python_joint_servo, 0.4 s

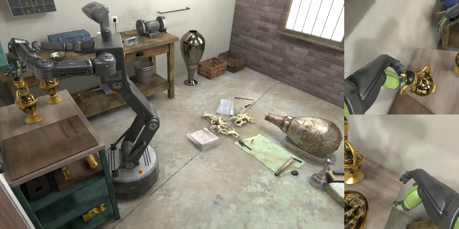R joints 64 43 -47 62 92 -61 -17, 645 -279 1018, 2 34 -94, 89 42 17, 65, tips 15 7 124, 24 86 125, 6 87 125, -10 40 67, -21 39 60. L joints 98 19 -80 78 70 -75 43, 602 19 1147, -1 -2 -100, -96 29 0, 9, tips 15 -36 124, 24 -61 125, 6 -59 125, -10 -43 56, -22 -42 51. Torso joints 471. Base. Camera -20 1547 1785, -19 -79 -58, -97 24 0
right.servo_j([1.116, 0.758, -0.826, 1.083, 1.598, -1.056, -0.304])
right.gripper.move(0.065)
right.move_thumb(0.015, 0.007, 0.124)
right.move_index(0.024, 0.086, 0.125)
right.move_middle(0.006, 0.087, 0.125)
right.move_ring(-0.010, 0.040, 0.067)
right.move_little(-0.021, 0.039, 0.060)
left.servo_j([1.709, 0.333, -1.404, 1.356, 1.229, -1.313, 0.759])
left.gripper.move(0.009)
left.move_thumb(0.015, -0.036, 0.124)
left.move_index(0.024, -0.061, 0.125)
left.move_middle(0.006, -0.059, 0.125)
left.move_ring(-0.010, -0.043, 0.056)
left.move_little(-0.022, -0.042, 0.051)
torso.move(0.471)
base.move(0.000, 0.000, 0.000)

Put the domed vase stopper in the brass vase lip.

right.move_little(-0.021, 0.039, 0.059)
left.servo_j([1.694, 0.338, -1.409, 1.367, 1.217, -1.303, 0.767])
left.gripper.move(0.000)
left.move_thumb(0.017, -0.049, 0.120)
left.move_index(0.023, -0.053, 0.122)
left.move_middle(0.006, -0.052, 0.122)
left.move_ring(-0.011, -0.043, 0.056)
left.move_little(-0.021, -0.041, 0.052)
